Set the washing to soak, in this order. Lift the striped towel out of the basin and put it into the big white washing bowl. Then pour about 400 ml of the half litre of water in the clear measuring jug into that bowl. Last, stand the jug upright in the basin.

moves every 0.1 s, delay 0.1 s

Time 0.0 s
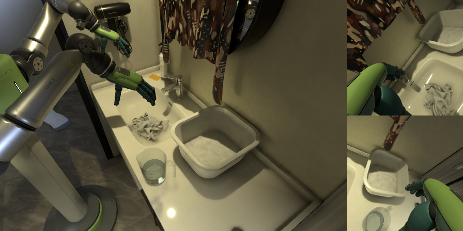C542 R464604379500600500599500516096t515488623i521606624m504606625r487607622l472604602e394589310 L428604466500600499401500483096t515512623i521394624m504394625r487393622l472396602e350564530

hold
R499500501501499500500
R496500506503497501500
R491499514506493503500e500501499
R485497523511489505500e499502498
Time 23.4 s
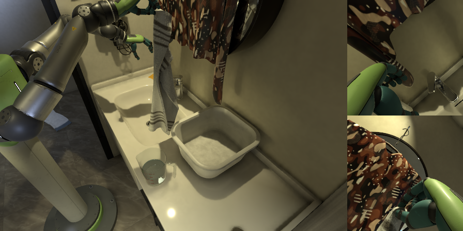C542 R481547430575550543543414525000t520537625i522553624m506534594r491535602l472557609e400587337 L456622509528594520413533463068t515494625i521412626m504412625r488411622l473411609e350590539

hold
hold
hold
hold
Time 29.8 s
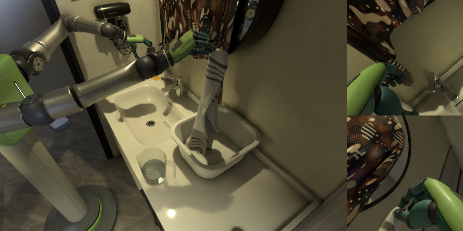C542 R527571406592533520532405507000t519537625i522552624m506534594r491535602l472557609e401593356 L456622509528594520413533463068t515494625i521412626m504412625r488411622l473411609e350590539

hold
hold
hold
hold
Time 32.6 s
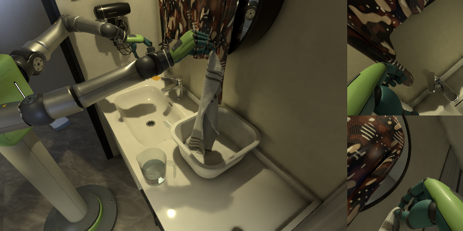C542 R527571406592533520532405507000t519537625i522552624m506534594r491535602l472557609e401592356 L456622509528594520413533463068t515494625i521412626m504412625r488411622l473411609e350590539

hold
hold
hold
R500500500
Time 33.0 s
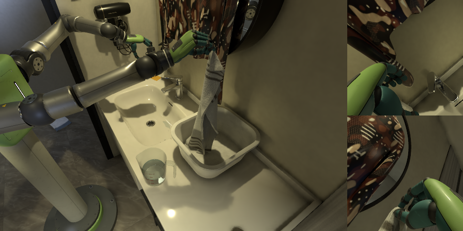C542 R527571406592533520532405507000t519537625i522552624m506534594r491535602l472557609e401592356 L456622509528594520413533463068t515494625i521412626m504412625r488411622l473411609e350590539

R500504500
R501511500499500501500
R503523499499500503500
R504533500499500505500
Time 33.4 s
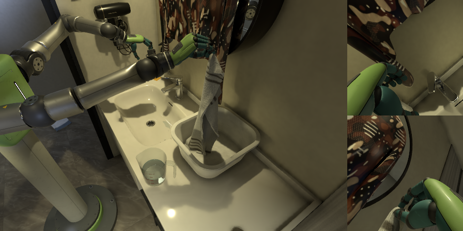C542 R528579406591536520535407508000t519537625i522552624m506534594r491535602l472557609e401595355 L456622509528594520413533463068t515494625i521412626m504412625r488411622l473411609e350590539

R504542500499500506500
R504546500499500506500
R504548500499501506500
R502549500498500506500e500517501
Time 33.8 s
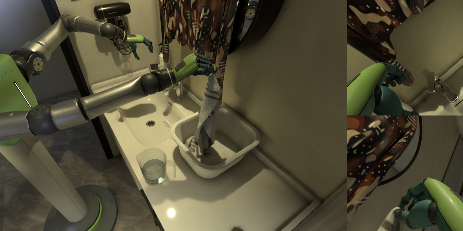C542 R530596405588543519542410509000t519537625i522552624m506534594r491535602l472557609e402603355 L456622509528594520413533463068t515494625i521412626m504412625r488411622l473411609e350590539

R501549500498500506500e500516499
R500548498499500506500
R499547500499500507500i499490495
R498547499499500507500
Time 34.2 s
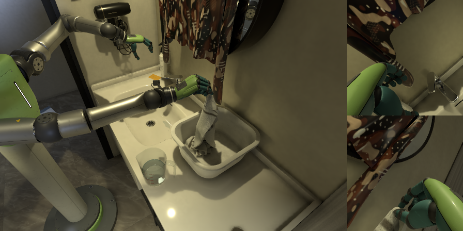C542 R529618405584552518551414511000t519537625i522552623m506534594r491535602l472557609e402611354 L456622509528594520413533463068t515494625i521412626m504412625r488411622l473411609e350590539

R496549499499500506500
R496549498498500506500
R495547499498500506500
R494544500499500506500
